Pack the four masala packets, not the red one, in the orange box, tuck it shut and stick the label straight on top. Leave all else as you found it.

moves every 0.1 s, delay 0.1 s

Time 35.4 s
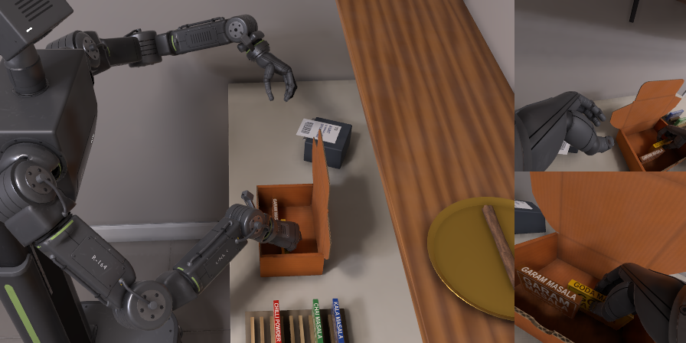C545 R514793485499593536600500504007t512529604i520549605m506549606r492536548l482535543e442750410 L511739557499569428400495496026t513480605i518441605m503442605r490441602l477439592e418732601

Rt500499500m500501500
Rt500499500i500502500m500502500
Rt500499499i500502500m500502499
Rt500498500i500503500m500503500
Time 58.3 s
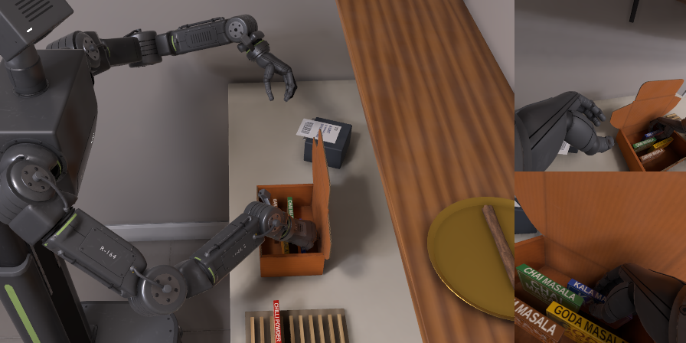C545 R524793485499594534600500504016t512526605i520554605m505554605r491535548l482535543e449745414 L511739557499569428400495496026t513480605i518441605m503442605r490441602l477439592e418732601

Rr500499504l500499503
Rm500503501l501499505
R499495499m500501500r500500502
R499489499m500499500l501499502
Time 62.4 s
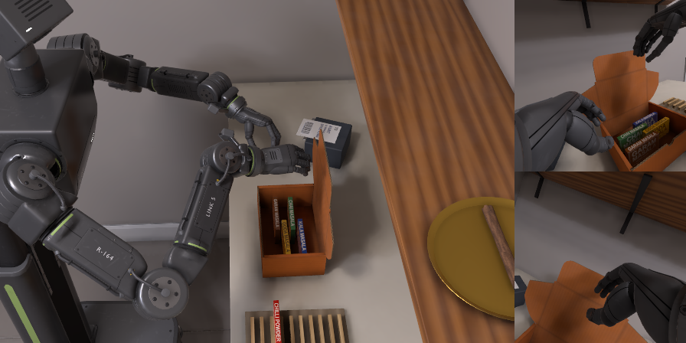C545 R518736492541582539589454504026t512519605i518558605m503558605r489559602l477561592e452737407 L502761530520579442404528505026t513480605i518441605m503442605r490441602l477439592e407748593

R521479501t501507498i500495499m500497499e511486507 L490528460
R524488501t500502500i500499500m500499500 L495525464502501497500
R525495501t500505499i500498499 L497523467
R524498500t500498501i500503501 L498521470
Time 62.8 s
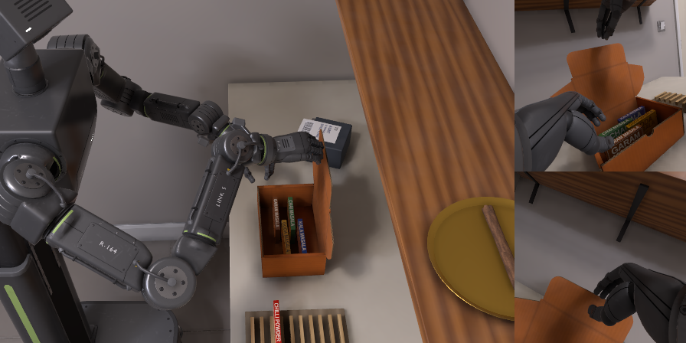C545 R526727492544581539587451504019t513524604i518554605m503556605r489557602l477559592e456731409 L498772515527580447408537509026t513480605i518441605m503442605r490441602l477439592e403758582

R520499500 L499518474
R514499500t500497501 L499512481
R507499499 L499506489
hold
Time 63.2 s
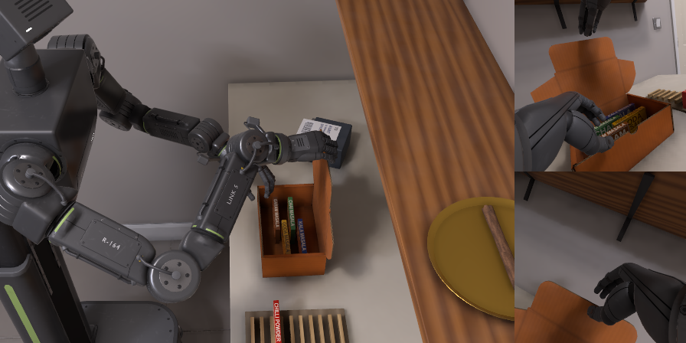C545 R533727493544581539587451504021t513523604i518557606m503556605r489557602l477559592e458730412 L498778507527580447408537509026t513480605i518441605m503442605r490441602l477439592e403763573

hold
hold
R501504500 L499504499500499500500
R503508501500500499500 L499509499
R504514501 L498514499
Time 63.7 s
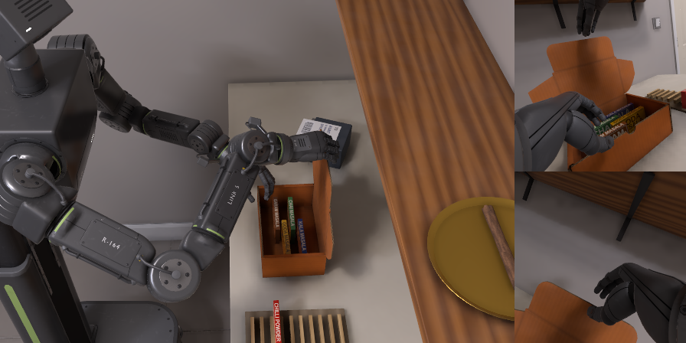C545 R534727492544581539587450504022t513522605i518557606m503556605r489557602l477559592e458730412 L498778506527580447408537509026t513480605i518441605m503442605r490441602l477439592e403764572

R504517501501499499500 L498517499500499500500
R503519500 L498518499
R502519500 L499518499
R501517500 L499515499
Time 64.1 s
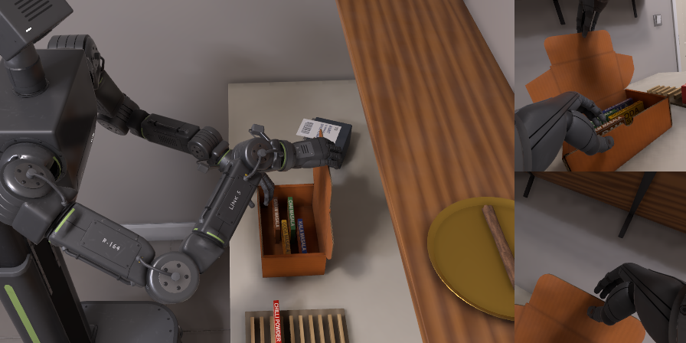C545 R535733493545580540586450504022t513522605i518557606m503556605r489557602l477559592e457732413 L498784506528580447408537508026t513480605i518441605m503442605r490441602l477439592e401765571

R500513500 L499512500
R499509500e500501499 L499507500
Re501499499
hold
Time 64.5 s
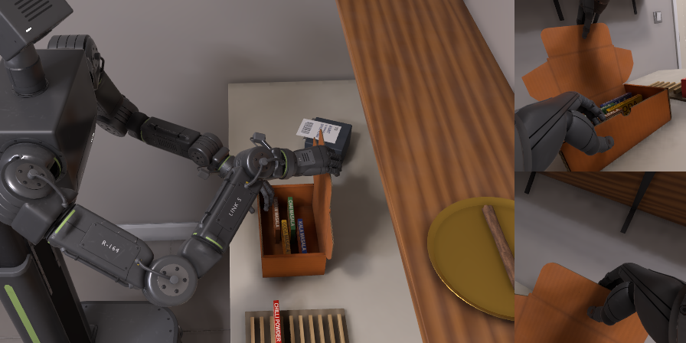C545 R536738493545580540586450504022t513522605i518557606m503556605r489557602l477559592e456735413 L498788506528580447408537508026t513480605i518441605m503442605r490441602l477439592e400765570

R499499499
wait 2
Rt500506500i500493500m500495500r500494500l500495500 Lt500495500i500505500m500505500r500505500l500505500
hold
Rt500506500i500492499m500495500r500494500l500495500 Lt500495500i500506500m500505500r500505500l500505500
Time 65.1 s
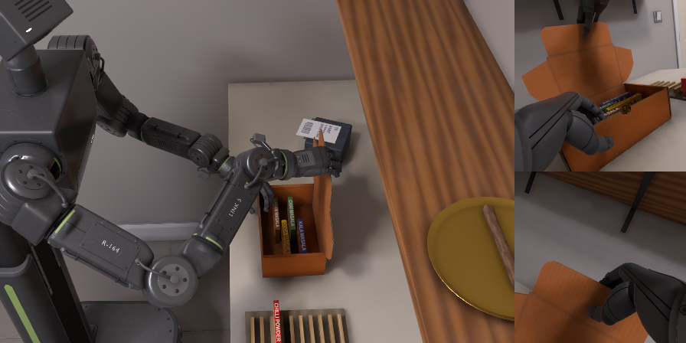C545 R536738493545580540586450504019t513523605i518556606m503555605r489556603l477558592e456734412 L498789506528580447408537508024t513479605i518442605m503443605r490442602l477440592e400766570

Rt500505500i500492499m500495500r500494500l500495500 Lt500496500i500506500m500505500r500505500l500505500
Rt500505500m500495500r500494500l500495500 Lt500496500i500506500m500505500r500505500l500505500
Rt500500499i499500500m500495500r500494499l500495500 Lt500495500i500506500m500505500r500505500l500505500
Rt500500499i500501500m500495500r500494499l500495500 Lt500495500i500506500m500506500r500506500l500505500
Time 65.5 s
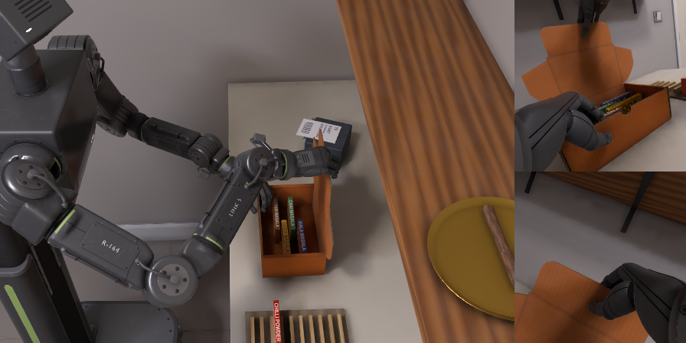C545 R536738493545580540586450504006t513529605i518547606m503549605r489548603l477551592e456734412 L498789506528580447408537508011t513473605i518450606m503450606r490449602l477447592e400766570

Rm500495500l500495500 Lt500495500i500506500m500506500r500506500l500505500
Rt500507498i500496499m500500499r500497500l500499500 Lt500495500i500501499m500506500r500506500l500505500
Rt501513497i499493498m500500499l501499500 Lt500498499i500504498m500501499r500506500l500506500
Rt501518494i499491497m500499498l501498499 Lt500493497i499507497m500500498r500506500l501506500
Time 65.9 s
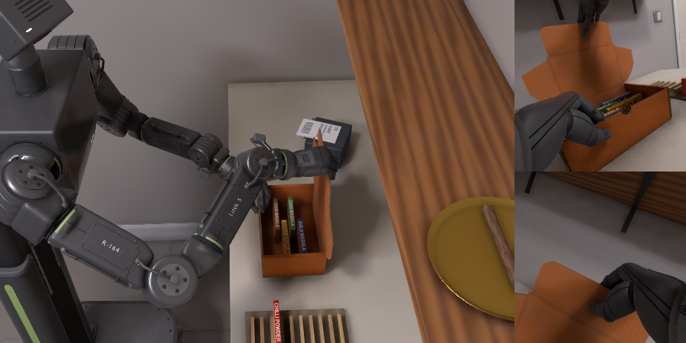C545 R536738493545580540586450504004t513528604i518547605m503543605r489542602l476546592e456734412 L498789506528580447408537508001t513469605i518453607m503457606r489456603l476454592e400765570

Rl501498499 Lt501488495i499510497m500502498
Rr500499500 Lt501486494i499512496
Lt501487495m500503499r500501499l500501500
R497499499500500497500l499500500
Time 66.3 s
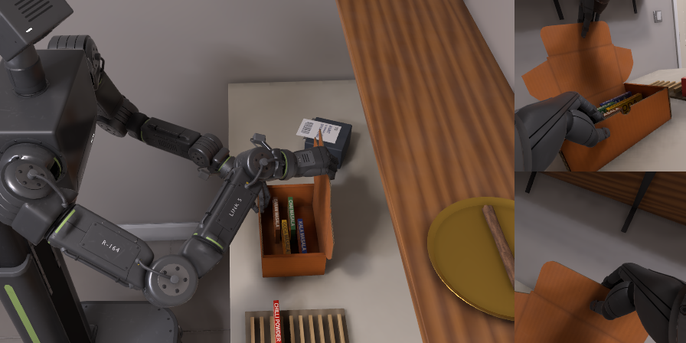C545 R536738493544580540586450504000t513531604i517544605m503543604r489541602l477545591e456734412 L498789506528580447408537508000t513467604i518454606m503457605r489461603l477459592e400766570

R493500499500500493500l499501500 Lr501503499
R489502499501500488500
R485503499501501483500
R483504499501501479500
